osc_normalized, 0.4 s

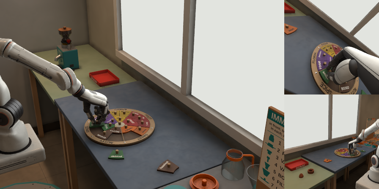R 440 -168 825, 1 1 -100, 100 -7 1, 3, tips 21 52 176, 34 77 178, 9 76 178, -14 60 82, -31 58 74. Base. Camera -122 -1614 1696, 44 78 -43, 87 -50 -1

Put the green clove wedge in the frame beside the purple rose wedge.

[-0.001, 0.003, -0.040, 0.001, 0.002, -0.022, 1.00, 0.000, 0.000, 0.000, 0.000, 0.000, 0.000, 0.000, 0.000, 0.000, 0.000, 0.000, 0.000, 0.000, 0.000, 0.000, 0.000, 0.000, 0.000]
